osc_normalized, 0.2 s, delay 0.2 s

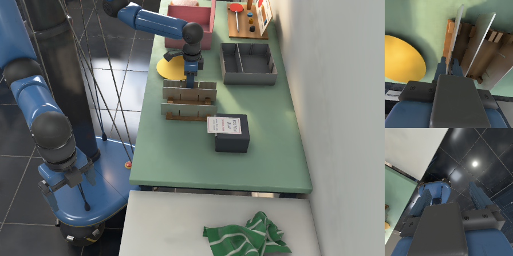R 562 -343 208, 0 0 -100, 0 -100 0, 94. L 344 297 55, 0 -1 -100, 69 -73 0, 17. Base. Camera 1092 -522 980, -45 51 -73, 72 70 5

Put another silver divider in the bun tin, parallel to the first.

[0.000, 0.000, 0.000, 0.000, 0.000, 0.000, -1.00, 0.000, 0.000, 0.000, 0.000, 0.000, 0.000, 1.00, 0.000, 0.000, 0.000]
